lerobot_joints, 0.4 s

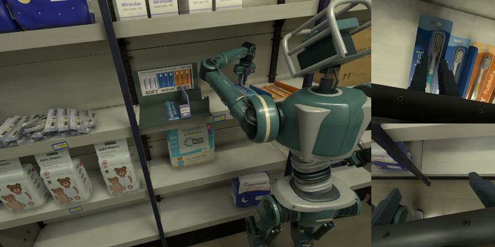R joints -55 17 27 122 63 -44 131, 223 -356 791, 60 23 -77, 35 -94 0, 110. L joints 121 27 -101 85 -77 89 63, 531 125 1211, 26 3 -96, 14 -99 0, 17. Torso joints 452. Base. Camera -589 492 1595, 88 -1 -48, -6 -99 -9
{"right_j1.pos": -54.7, "right_j2.pos": 17.2, "right_j3.pos": 27.3, "right_j4.pos": 122.2, "right_j5.pos": 63.3, "right_j6.pos": -44.5, "right_j7.pos": 130.8, "right_grip.pos": 100, "left_j1.pos": 121.1, "left_j2.pos": 27.4, "left_j3.pos": -101.3, "left_j4.pos": 84.7, "left_j5.pos": -76.8, "left_j6.pos": 89.2, "left_j7.pos": 63.2, "left_grip.pos": 16, "t1.pos": 451.8, "forward.pos": 0.0, "left.pos": 0.0, "turn_left.pos": 0.0}

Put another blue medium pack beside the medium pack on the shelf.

{"right_j1.pos": -54.7, "right_j2.pos": 17.2, "right_j3.pos": 27.3, "right_j4.pos": 122.2, "right_j5.pos": 63.3, "right_j6.pos": -44.5, "right_j7.pos": 130.8, "right_grip.pos": 100, "left_j1.pos": 120.7, "left_j2.pos": 28.2, "left_j3.pos": -101.5, "left_j4.pos": 86.9, "left_j5.pos": -77.3, "left_j6.pos": 88.4, "left_j7.pos": 64.5, "left_grip.pos": 13, "t1.pos": 451.8, "forward.pos": 0.0, "left.pos": -0.1, "turn_left.pos": 0.0}
